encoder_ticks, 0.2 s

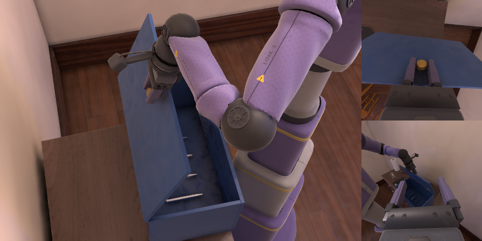R joints 23 37 -9 109 -61 72 -58, 320 -69 1456, 4 100 -7, 100 -3 6, 68. L joints -12 63 -9 129 37 -86 -99, 256 293 1242, 25 22 -94, 67 -74 1, 25. Torso joints 756. Camera -57 743 2015, 25 -46 -85, -86 -51 3
2314,2466,1940,3288,1350,2865,1386,68,1907,2770,1946,3513,2467,1066,918,25,756

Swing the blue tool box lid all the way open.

2314,2466,1940,3289,1350,2865,1387,68,2010,2769,1927,3392,2530,1078,827,22,755
